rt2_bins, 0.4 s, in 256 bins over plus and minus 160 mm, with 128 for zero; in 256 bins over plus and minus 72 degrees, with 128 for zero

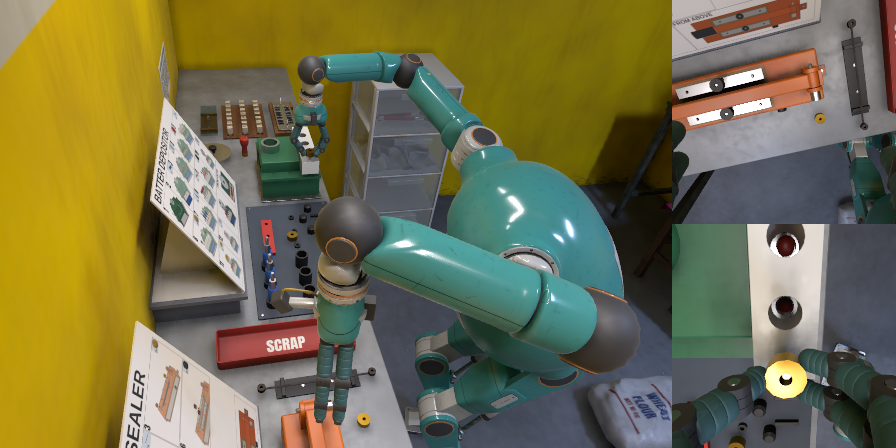R 520 -337 151, -1 0 -100, -94 -34 1, 18, tips 0 -18 146, 12 18 147, -12 15 146. L 394 464 301, 0 0 -100, 0 -100 0, 126, tips 0 75 145, 12 -74 147, -12 -74 147. Base. Camera 397 858 862, 2 -78 -63, -99 -8 7

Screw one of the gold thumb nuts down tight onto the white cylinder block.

0 128 128 124 128 128 128 248 128 128 128 128 128 128 128 128 128 128 128 128 128 128 128 0 128 128 128 128 128 128 128 128 128 128 128 128
